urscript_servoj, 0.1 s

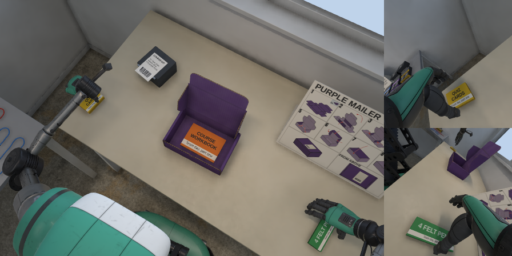R joints 49 79 -43 68 121 -89 -91, 428 -502 77, -3 4 -100, 25 97 3, 96, tips 15 -18 120, 21 111 121, 4 112 122, -13 111 119, -28 109 99. L joints 30 56 -14 103 21 -108 86, 484 481 81, 1 2 -100, -19 -98 -2, 83, tips 15 2 124, 21 -95 126, 4 -95 126, -13 -96 122, -27 -97 106. Torso joints 240. Base. Camera 161 -154 1197, 31 17 -93, 45 -89 -1
servoj([0.8487, 1.3761, -0.7467, 1.1809, 2.1196, -1.5496, -1.5907]) # right
rq_move(0) # right
set_thumb([0.015, -0.018, 0.120]) # right
set_index([0.021, 0.111, 0.121]) # right
set_middle([0.004, 0.112, 0.122]) # right
set_ring([-0.013, 0.111, 0.119]) # right
set_little([-0.028, 0.109, 0.099]) # right
servoj([0.5193, 0.9707, -0.2448, 1.7914, 0.3580, -1.8869, 1.5006]) # left
rq_move(36) # left
set_thumb([0.015, 0.002, 0.124]) # left
set_index([0.021, -0.095, 0.126]) # left
set_middle([0.004, -0.095, 0.126]) # left
set_ring([-0.013, -0.096, 0.122]) # left
set_little([-0.027, -0.097, 0.106]) # left
set_torso([0.240])
set_base([0.000, 0.000, 0.0000])

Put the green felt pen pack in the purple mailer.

servoj([0.9446, 1.3331, -0.8053, 1.0479, 2.0563, -1.6298, -1.7407]) # right
set_middle([0.005, 0.111, 0.122]) # right
set_little([-0.028, 0.110, 0.099]) # right
servoj([0.5178, 0.9716, -0.2440, 1.7918, 0.3581, -1.8862, 1.5009]) # left
set_ring([-0.013, -0.096, 0.121]) # left
set_little([-0.027, -0.096, 0.106]) # left
set_base([0.000, 0.000, -0.0002])
